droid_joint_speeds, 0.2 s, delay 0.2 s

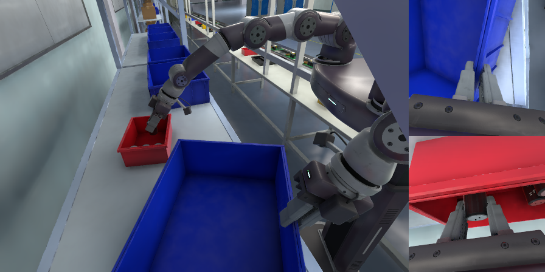R joints -15 79 1 40 -11 23 15, 744 -18 69, 60 9 -80, -16 99 -1, 34. L joints 53 14 34 113 82 24 -48, 345 414 120, 46 -6 -89, -88 12 -46, 14. Torso joints 939. Camera 465 659 482, 9 -82 -57, -100 -6 -7

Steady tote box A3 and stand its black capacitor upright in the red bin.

[0.00, 0.12, -0.02, -0.09, -0.01, -0.01, 0.01, 0.69, 0.00, 0.00, 0.00, 0.00, 0.00, 0.00, 0.00, 0.89, 0.000]
